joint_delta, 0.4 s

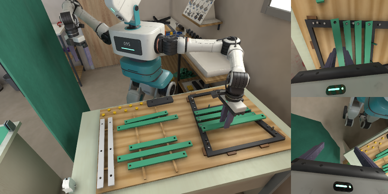R joints -11 130 39 124 -45 85 -130, 310 -250 266, 0 0 -100, 0 100 0, 128. L joints 90 112 -92 98 -90 89 -61, 241 628 69, 0 0 -100, -73 -68 0, 27. Torso joints 263. Base. Camera 872 643 724, -61 -47 -64, -54 84 -10

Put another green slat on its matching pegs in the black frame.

L491500481501498472502473 B500500500
